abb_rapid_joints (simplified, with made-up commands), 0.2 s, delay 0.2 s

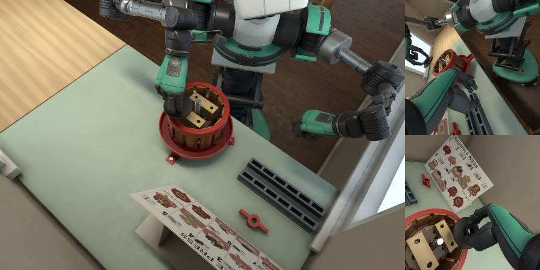R joints 145 58 -93 112 89 -89 55, 517 -196 253, 0 0 -100, 100 -4 0, 26, tips 15 24 124, 25 64 125, 6 65 125, -10 43 56, -22 42 51. L joints 117 45 -75 77 131 -108 -76, 514 187 194, 1 0 -100, 54 84 1, 21, tips 15 -29 125, 24 -65 126, 7 -65 126, -10 -41 66, -21 -39 60. Torso joints 131. Base. Camera 975 -90 895, -50 -3 -87, -16 99 6
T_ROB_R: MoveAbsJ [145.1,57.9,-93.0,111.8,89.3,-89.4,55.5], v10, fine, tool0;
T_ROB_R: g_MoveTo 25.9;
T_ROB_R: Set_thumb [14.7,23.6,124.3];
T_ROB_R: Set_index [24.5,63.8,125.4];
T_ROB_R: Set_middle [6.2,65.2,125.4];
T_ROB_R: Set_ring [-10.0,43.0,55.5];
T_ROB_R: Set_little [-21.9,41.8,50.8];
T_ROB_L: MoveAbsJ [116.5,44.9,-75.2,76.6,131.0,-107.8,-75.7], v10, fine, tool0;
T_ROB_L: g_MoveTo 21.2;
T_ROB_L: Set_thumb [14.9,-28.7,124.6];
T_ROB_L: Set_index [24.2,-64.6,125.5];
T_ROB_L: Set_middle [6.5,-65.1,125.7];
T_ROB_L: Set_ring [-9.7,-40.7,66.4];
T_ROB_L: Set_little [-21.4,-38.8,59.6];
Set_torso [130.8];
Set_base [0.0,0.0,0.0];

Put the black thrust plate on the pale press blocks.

T_ROB_R: MoveAbsJ [146.8,54.7,-90.6,118.4,92.7,-91.2,63.6], v150, fine, tool0;
T_ROB_R: g_MoveTo 11.4;
T_ROB_R: Set_thumb [16.8,40.2,120.3];
T_ROB_R: Set_index [23.1,56.0,123.2];
T_ROB_R: Set_middle [6.0,57.2,122.4];
T_ROB_R: Set_ring [-10.2,43.3,55.3];
T_ROB_R: Set_little [-21.5,41.8,50.8];
T_ROB_L: MoveAbsJ [116.5,44.8,-75.2,76.6,130.9,-107.8,-75.7], v10, fine, tool0;
T_ROB_L: g_MoveTo 21.6;
T_ROB_L: Set_thumb [14.9,-28.1,124.6];
T_ROB_L: Set_middle [6.5,-65.2,125.7];
T_ROB_L: Set_ring [-9.7,-40.7,65.8];
T_ROB_L: Set_little [-21.3,-38.7,59.7];
Set_base [0.1,0.0,0.0];
